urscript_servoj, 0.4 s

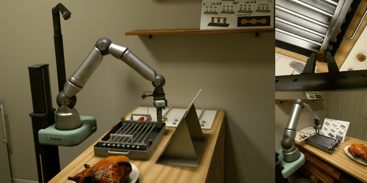R joints -20 33 -11 97 8 51 159, 564 112 82, 0 1 -100, -45 89 1, 26. Torso joints 496. Base. Camera 1052 -1711 690, -31 92 -23, 95 31 -4
servoj([-0.3471, 0.5722, -0.1881, 1.7001, 0.1410, 0.8854, 2.7747])
rq_move(196)
set_torso([0.496])
set_base([0.000, 0.000, 0.0000])

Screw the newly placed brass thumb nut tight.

servoj([-0.3470, 0.5734, -0.1880, 1.7009, 0.1414, 0.8834, 2.7744])
rq_move(173)
